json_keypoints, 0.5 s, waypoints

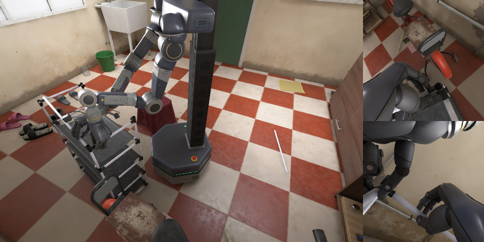R 562 301 737, 51 36 -78, 55 55 62, 7, tips 14 35 124, 24 57 125, 4 55 125, -10 43 56, -22 42 51. L 471 365 730, 38 -16 -91, 61 -69 38, 8, tips 16 -34 124, 24 -58 126, 7 -56 125, -10 -43 56, -22 -42 51. Base. Camera 179 984 1392, -14 -73 -67, -98 17 1
{"right": {"points": [499.8, 258.0, 830.7, 554.2, 294.0, 729.1, 568.9, 308.7, 745.6], "thumb": [14.5, 34.6, 123.7], "index": [23.9, 57.0, 125.0], "middle": [4.5, 55.4, 125.2], "ring": [-10.4, 42.8, 55.9], "little": [-22.0, 41.8, 50.9]}, "left": {"points": [425.3, 384.5, 838.7, 480.0, 355.1, 735.1, 462.8, 374.5, 724.3], "thumb": [15.7, -33.9, 123.7], "index": [24.2, -57.8, 125.9], "middle": [6.6, -56.3, 124.5], "ring": [-10.1, -42.7, 55.8], "little": [-22.0, -41.8, 50.7]}, "base": [0.0, 0.0, 0.000]}

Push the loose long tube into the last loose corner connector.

{"right": {"points": [496.7, 260.6, 830.6, 552.6, 298.4, 730.8, 564.0, 309.8, 743.6], "thumb": [14.2, 54.7, 115.7], "index": [23.2, 50.2, 121.9], "middle": [5.4, 44.4, 119.2], "ring": [-10.7, 43.1, 55.7], "little": [-21.6, 41.8, 50.9]}, "left": {"points": [426.1, 384.1, 838.7, 478.3, 357.2, 733.5, 466.0, 371.0, 725.8], "thumb": [18.8, -56.1, 114.7], "index": [20.7, -41.3, 119.4], "middle": [5.6, -48.8, 121.0], "ring": [-10.2, -42.7, 55.7], "little": [-21.3, -41.6, 51.5]}, "base": [0.1, -0.1, 0.000]}
